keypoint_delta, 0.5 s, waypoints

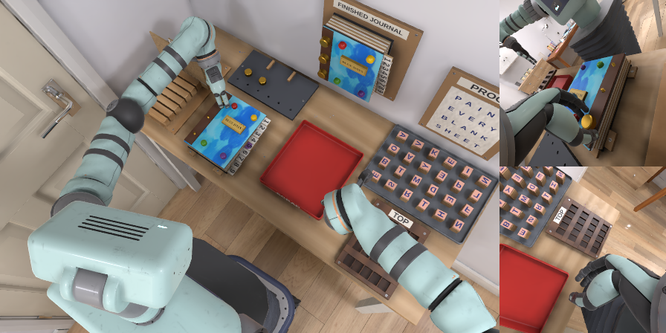R 70 861 228, -39 71 59, 39 70 -59, 19, tips 12 24 104, 20 55 105, 5 56 105. L -206 967 597, 0 100 0, -42 0 91, 32, tips 13 -17 105, 20 -61 105, 6 -62 105. Base. Camera 1029, -12 92 36, 99 12 0

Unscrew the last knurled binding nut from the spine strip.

R500500500498497502502503497t500500500i500501500m500500500 L500500500505501488494501511t500492500i500504501m500507500 B500500500
